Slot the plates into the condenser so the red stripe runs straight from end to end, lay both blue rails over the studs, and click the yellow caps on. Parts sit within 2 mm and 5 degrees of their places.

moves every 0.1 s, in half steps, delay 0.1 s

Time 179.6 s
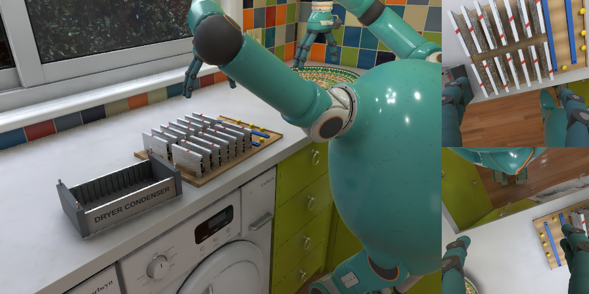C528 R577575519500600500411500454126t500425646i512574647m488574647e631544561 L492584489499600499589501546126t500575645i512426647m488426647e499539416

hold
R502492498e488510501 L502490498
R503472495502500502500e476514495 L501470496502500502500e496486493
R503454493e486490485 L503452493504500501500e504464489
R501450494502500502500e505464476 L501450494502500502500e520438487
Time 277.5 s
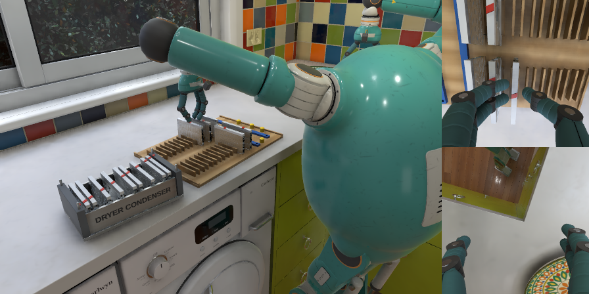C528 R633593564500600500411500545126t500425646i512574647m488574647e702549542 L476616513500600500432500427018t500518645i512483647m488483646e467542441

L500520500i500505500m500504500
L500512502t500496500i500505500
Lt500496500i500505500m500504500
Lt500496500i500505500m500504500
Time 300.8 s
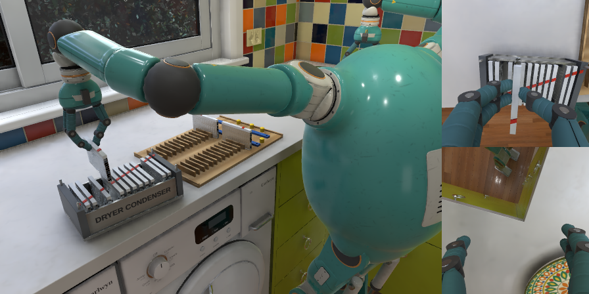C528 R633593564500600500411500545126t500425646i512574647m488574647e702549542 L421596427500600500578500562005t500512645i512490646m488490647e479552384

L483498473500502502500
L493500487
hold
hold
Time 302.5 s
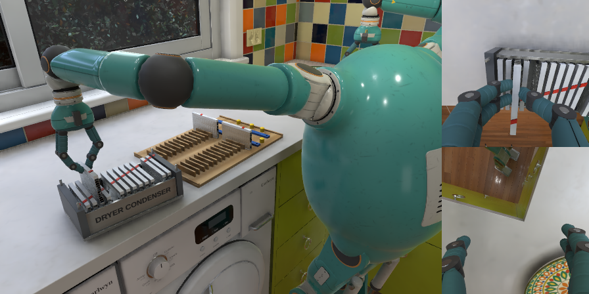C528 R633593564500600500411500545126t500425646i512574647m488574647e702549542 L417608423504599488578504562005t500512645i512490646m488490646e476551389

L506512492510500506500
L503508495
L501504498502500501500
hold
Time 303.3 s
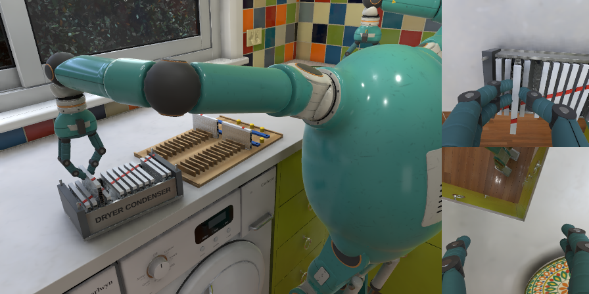C528 R633593564500600500411500545126t500425646i512574647m488574647e702549542 L418612421501600493578504563005t500512645i512490646m488490646e479552384

L500526498t500490496i500507498m500507497
L501520498t500497499i500502499m500503499
L500512500t500501500i500499500m500499500
L500504500t500502500i500498500m500498500
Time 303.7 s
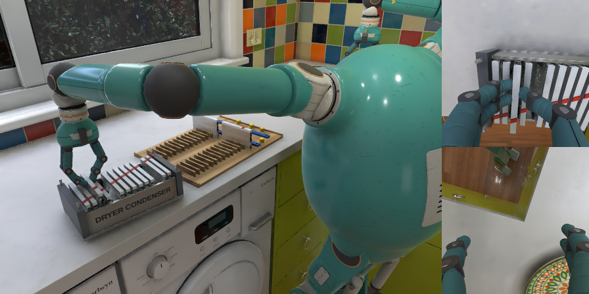C528 R633593564500600500411500545126t500425646i512574647m488574647e702549542 L419617421501600493578504562006t500513645i512489647m488489646e479553384

Lt500503500i500497500m500497500
Lt500503500
hold
Lt500503500
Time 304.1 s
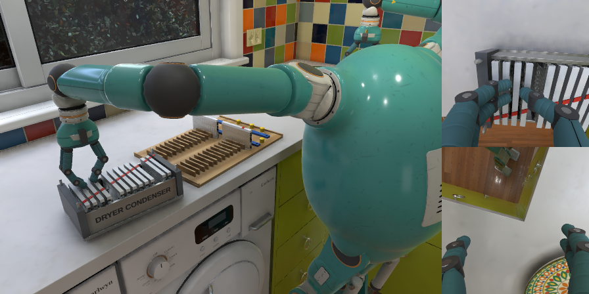C528 R633593564500600500411500545126t500425646i512574647m488574647e702549542 L418617421501600493578504563011t500515645i512486647m488486647e479553384

L500494500
L500486500502500501500t500503500i500499499m500499499
L500476500506500501500i500497500m500498500
L504470501508500500500t500501500
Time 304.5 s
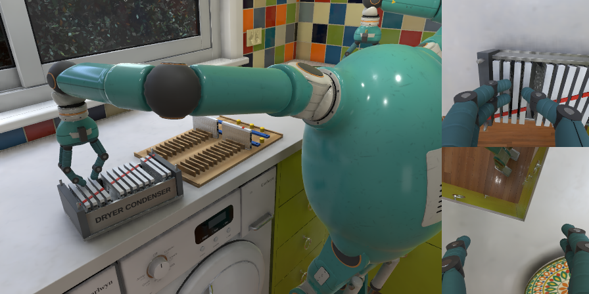C528 R633593564500600500411500545126t500425646i512574647m488574647e702549542 L418615421500600495578503563015t500518645i512486646m488486646e479553383

L518472514508498500500
L535484535506498501500m500499500
L554494553m500499500
L568498568502498500500e503508495
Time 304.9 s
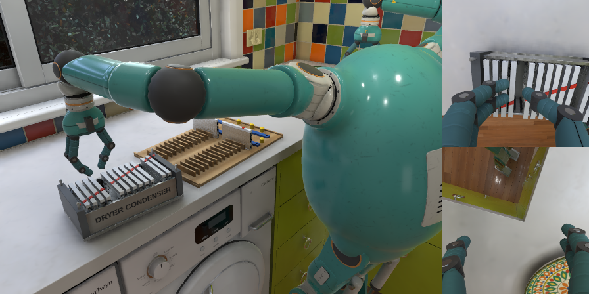C528 R633593564500600500411500545126t500425646i512574647m488574647e702549542 L424610426500600500577500563017t500518645i512483647m488484646e481554380

L575500574500496500500
L575500574500496500500
L577498574502496500500
L578500576501496498500
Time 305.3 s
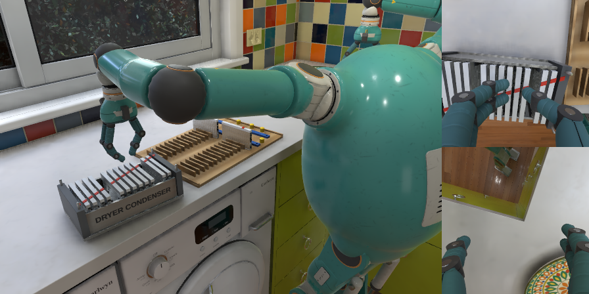C528 R633592564500600500411500545126t500425646i512574647m488574647e702549542 L440610442499600500576501565018t500518645i512483647m488483646e481554380

L578500576500496498500
L575500574500496500500
L575500574502496500500
L577500574
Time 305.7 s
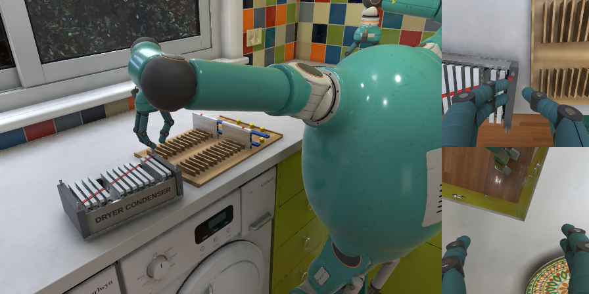C528 R633593564500600500411500545126t500425646i512574647m488574647e702549542 L457610459499600500574501567018t500518645i512483647m488483646e477551387

L577500574501496498500
L576500576
L576500576500496500500e477472577
L577500574500496500500
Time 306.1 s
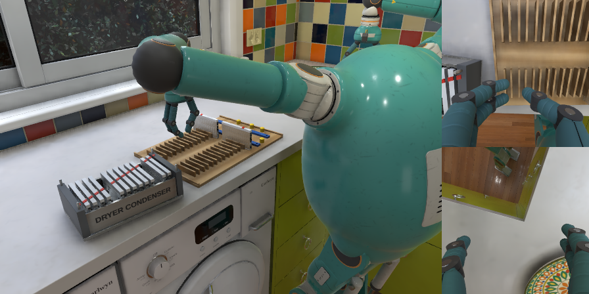C528 R633593564500600500411500545126t500425646i512574647m488574647e702549542 L473610475500600500572500569018t500518645i512483647m488483646e472547399

L577498574502496500500
L577500574501496498500
L575500574
L576500576500496500500e505472608
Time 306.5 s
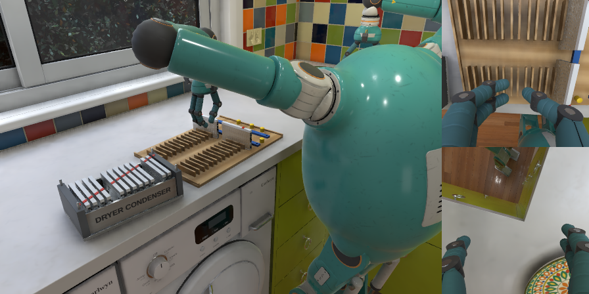C528 R633593564500600500411500545126t500425646i512574647m488574647e702549542 L490610492500600500570500571018t500518645i512483647m488483646e468540419

L570500570500496500500e514472600
L562500559
L545500543502498500500
L529502528
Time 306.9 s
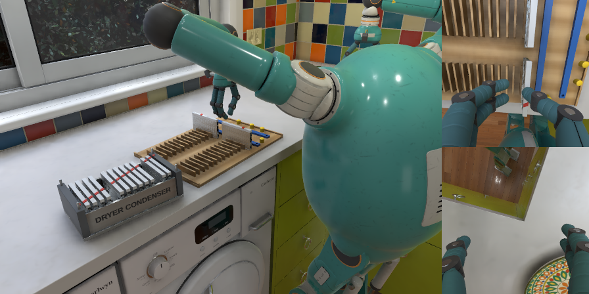C528 R633593564500600500411500545126t500425646i512574647m488574647e702549542 L505610506500600500569501573018t500518645i512483647m488483646e470535441

L514500515
hold
hold
L500510500
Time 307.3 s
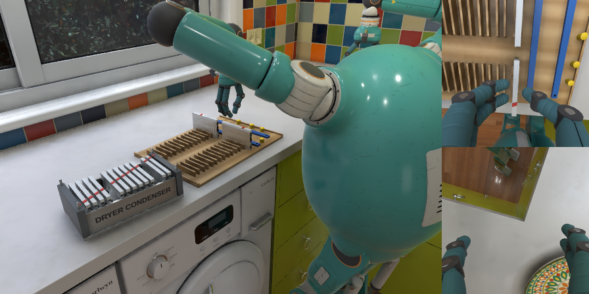C528 R633593564500600500411500545126t500425646i512574647m488574647e702549542 L507610509500600500568500573018t500518645i512483647m488483646e472534446

L500522500
L500532500
L500536500
L500534500
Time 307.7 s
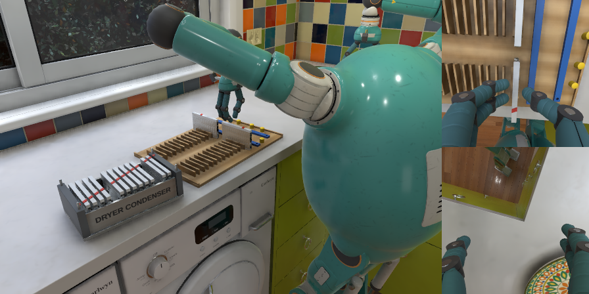C528 R633593564500600500411500545126t500425646i512574647m488574647e702549542 L507615509500600500568500573018t500518645i512483647m488483646e471536447

L500530500t500497500i500505500m500504500
L500522500t500496500m500505500
L500514500i500506500e501498504
Lt500496500i500506500m500505500
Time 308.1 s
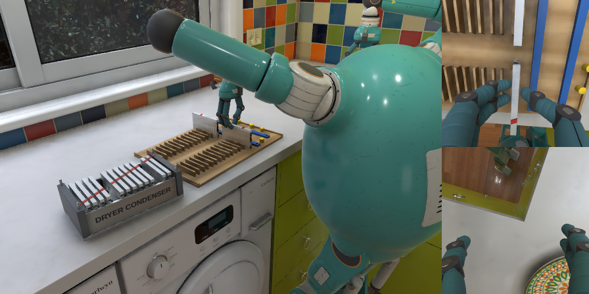C528 R633593564500600500411500545126t500425646i512574647m488574647e702549542 L507621509500600500568500573011t500515645i512487647m488487647e470539449

Lt500496500i500506500m500505500
Lt500501500i500501499m500505500
Lt500498499i500503498m500502499
Lt500492497i500506497m500504498
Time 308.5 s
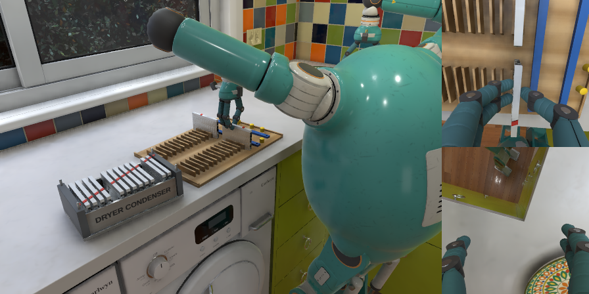C528 R633592564500600500411500545126t500425646i512574647m488574647e702549542 L507621509500600500568500573008t500515646i512490647m488490647e471538449

L500500500t500487494i500509496m500507496
L500498500t500486494i500510496m500508496
L500484500m500509496
L500466500t500488495
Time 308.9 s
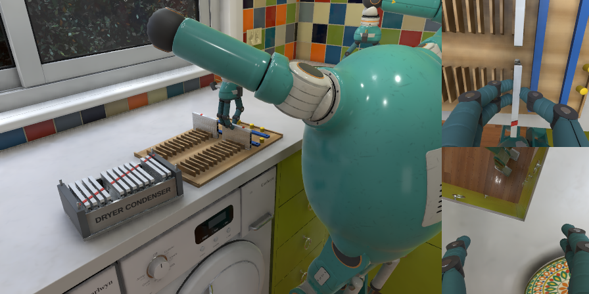C528 R633593564500600500411500545126t500425646i512574647m488574647e702549542 L507621509500600500568500573005t500513645i512491646m488490646e471538449

L498442499500498498500
L495422495500492498500
L487414480500478500500
L476420467500462500500
